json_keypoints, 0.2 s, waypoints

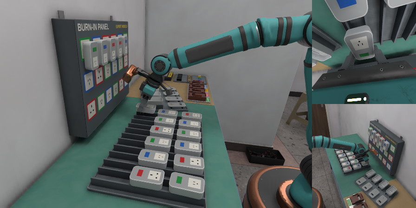R 769 -393 69, 35 -17 -92, 43 90 0, 53. Camera 927 427 437, -24 -89 -39, -97 25 4
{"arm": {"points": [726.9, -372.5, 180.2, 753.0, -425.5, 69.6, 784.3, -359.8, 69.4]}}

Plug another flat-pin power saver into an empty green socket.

{"arm": {"points": [712.6, -369.4, 210.7, 752.7, -431.2, 110.3, 783.1, -371.9, 108.1]}}
